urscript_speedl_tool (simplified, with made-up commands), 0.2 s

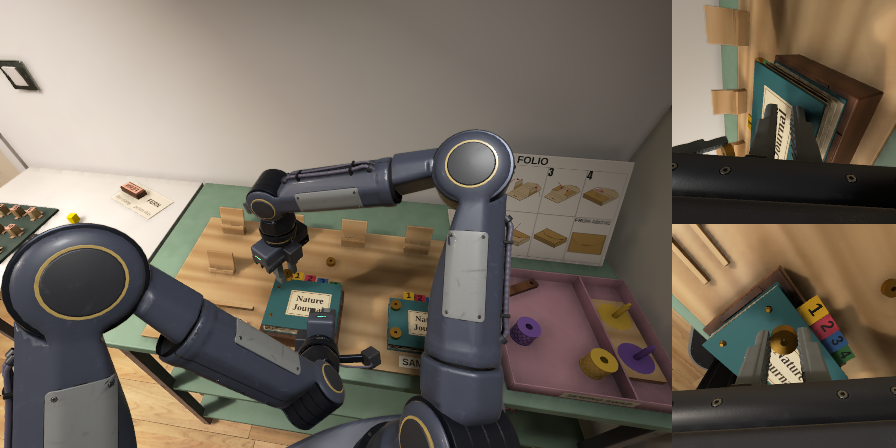R -109 573 416, 0 100 0, 64 0 77, 25. L -22 607 326, 5 57 82, -3 82 -57, 12. Base. Camera 712, 0 71 70, 100 0 0

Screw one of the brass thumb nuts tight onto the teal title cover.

right: speedl(in_tool([0.058, -0.056, -0.012, -0.01, -0.02, -0.36]), a=5)
right: rq_move(207)
left: speedl(in_tool([0.000, 0.000, 0.000, 0.00, 0.00, 0.00]), a=5)
left: rq_move(226)
set_base([0.000, 0.000, 0.00])
